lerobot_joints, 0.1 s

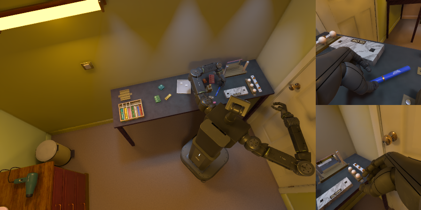R joints 102 79 -90 132 89 -35 78, 450 -140 267, 0 82 -58, 100 0 0, 14, tips 13 26 104, 20 52 105, 5 52 106, -9 33 56, -18 33 50. L joints 78 64 -93 77 135 -81 -57, 446 314 43, -48 -18 -86, -34 94 0, 14, tips 13 -21 105, 13 -58 106, 5 -37 62, -8 -33 56, -18 -33 50. Torso joints 620. Base. Camera -551 -106 1586, 24 39 -89, 75 -66 -8
{"right_j1.pos": 102.2, "right_j2.pos": 78.8, "right_j3.pos": -90.1, "right_j4.pos": 131.8, "right_j5.pos": 89.4, "right_j6.pos": -35.1, "right_j7.pos": 78.3, "right_grip.pos": 17, "right_thumb_x.pos": 12.9, "right_thumb_y.pos": 26.2, "right_thumb_z.pos": 104.4, "right_index_x.pos": 19.9, "right_index_y.pos": 52.2, "right_index_z.pos": 105.2, "right_middle_x.pos": 5.3, "right_middle_y.pos": 52.4, "right_middle_z.pos": 105.8, "right_ring_x.pos": -8.5, "right_ring_y.pos": 33.4, "right_ring_z.pos": 55.5, "right_little_x.pos": -18.3, "right_little_y.pos": 33.3, "right_little_z.pos": 49.8, "left_j1.pos": 77.5, "left_j2.pos": 64.4, "left_j3.pos": -92.7, "left_j4.pos": 77.0, "left_j5.pos": 135.4, "left_j6.pos": -80.6, "left_j7.pos": -56.9, "left_grip.pos": 17, "left_thumb_x.pos": 12.5, "left_thumb_y.pos": -20.7, "left_thumb_z.pos": 104.6, "left_index_x.pos": 12.6, "left_index_y.pos": -57.9, "left_index_z.pos": 105.5, "left_middle_x.pos": 5.1, "left_middle_y.pos": -36.7, "left_middle_z.pos": 62.3, "left_ring_x.pos": -8.2, "left_ring_y.pos": -33.4, "left_ring_z.pos": 55.6, "left_little_x.pos": -18.2, "left_little_y.pos": -32.9, "left_little_z.pos": 50.1, "t1.pos": 619.8, "forward.pos": 0.0, "left.pos": 0.0, "turn_left.pos": 0.0}

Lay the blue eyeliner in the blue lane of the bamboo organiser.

{"right_j1.pos": 102.2, "right_j2.pos": 78.8, "right_j3.pos": -90.1, "right_j4.pos": 131.9, "right_j5.pos": 89.4, "right_j6.pos": -35.1, "right_j7.pos": 78.3, "right_grip.pos": 17, "right_thumb_x.pos": 12.9, "right_thumb_y.pos": 26.3, "right_thumb_z.pos": 104.4, "right_index_x.pos": 19.8, "right_index_y.pos": 52.5, "right_index_z.pos": 105.3, "right_middle_x.pos": 5.3, "right_middle_y.pos": 52.4, "right_middle_z.pos": 105.8, "right_ring_x.pos": -8.5, "right_ring_y.pos": 33.3, "right_ring_z.pos": 55.5, "right_little_x.pos": -18.1, "right_little_y.pos": 33.3, "right_little_z.pos": 49.9, "left_j1.pos": 76.8, "left_j2.pos": 64.1, "left_j3.pos": -92.7, "left_j4.pos": 76.8, "left_j5.pos": 135.4, "left_j6.pos": -80.0, "left_j7.pos": -57.4, "left_grip.pos": 17, "left_thumb_x.pos": 12.1, "left_thumb_y.pos": -20.7, "left_thumb_z.pos": 104.6, "left_index_x.pos": 12.5, "left_index_y.pos": -58.1, "left_index_z.pos": 105.5, "left_middle_x.pos": 5.1, "left_middle_y.pos": -36.7, "left_middle_z.pos": 62.4, "left_ring_x.pos": -8.3, "left_ring_y.pos": -33.4, "left_ring_z.pos": 55.7, "left_little_x.pos": -18.0, "left_little_y.pos": -33.0, "left_little_z.pos": 50.1, "t1.pos": 619.8, "forward.pos": 0.0, "left.pos": 0.0, "turn_left.pos": 0.0}
